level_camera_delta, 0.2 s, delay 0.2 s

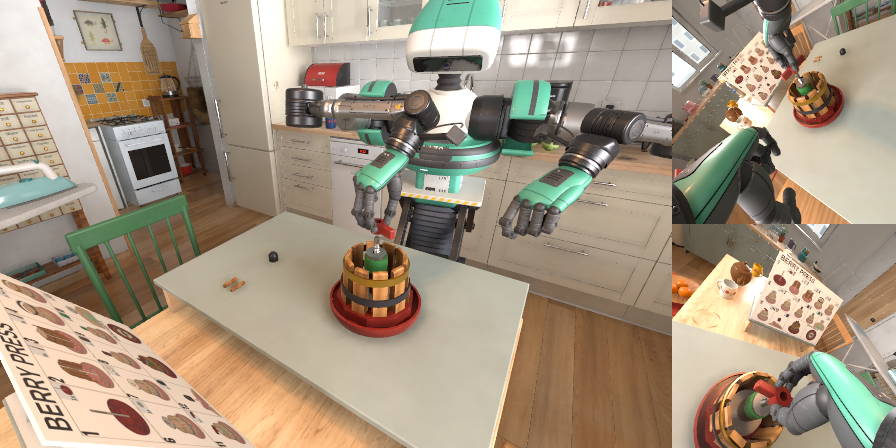R 76 278 549, 0 100 0, -86 0 -50, 20, tips 16 29 124, 24 63 126, 6 64 125, -10 42 59, -22 41 54. L 344 296 510, 0 100 0, 94 0 34, 31, tips 16 -16 107, 16 -79 108, 6 -44 74, -10 -40 66, -22 -39 60. Base. Camera 595, -1 45 89, 100 3 0

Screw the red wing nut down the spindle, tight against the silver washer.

R500502501499500500486t500504499i500498499m500497499r500499500l501500500 L500500500500500500501t500500500i500500500m500500499r500500500l501500500 B500500500
